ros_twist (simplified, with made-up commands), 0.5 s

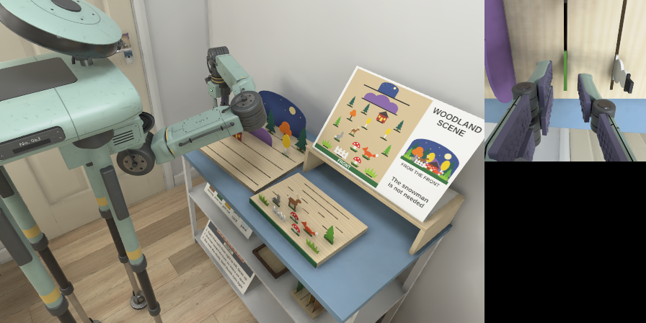R 648 188 91, 0 0 -100, -100 -8 0, 24. Base. Camera 3 -839 824, 46 62 -63, 81 -59 1

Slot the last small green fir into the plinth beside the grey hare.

twist: {linear: {x: -0.001, y: 0.000, z: -0.056}, angular: {x: 0.00, y: 0.00, z: 0.00}}
gripper: {position: 0.024}
cmd_vel: {linear: {x: 0.000, y: 0.000}, angular: {z: 0.000}}
